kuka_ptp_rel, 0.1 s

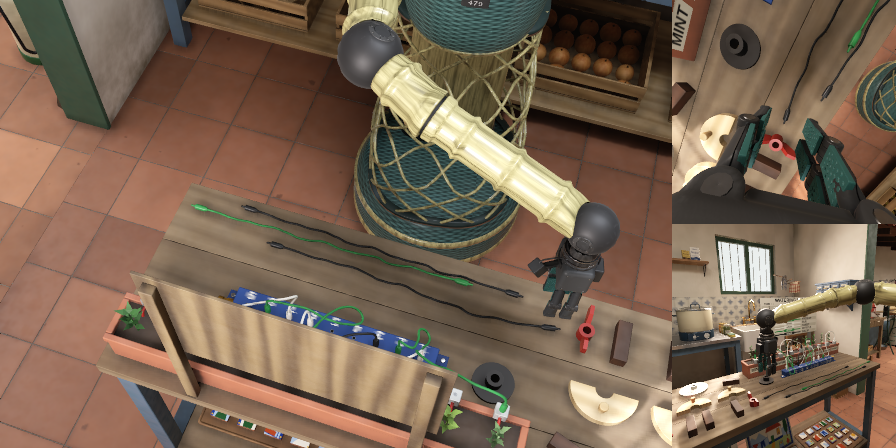R joints 101 -1 71 69 103 75 155, 822 234 941, 7 -1 -100, -100 -4 -7, 44. Torso joints 642. Base. Camera 1556 -58 2308, -51 -10 -85, -18 98 0

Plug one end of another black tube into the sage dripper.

PTP_REL {A1 -1.31, A2 -0.18, A3 -0.18, A4 -0.99, A5 0.55, A6 -0.71, A7 2.09}
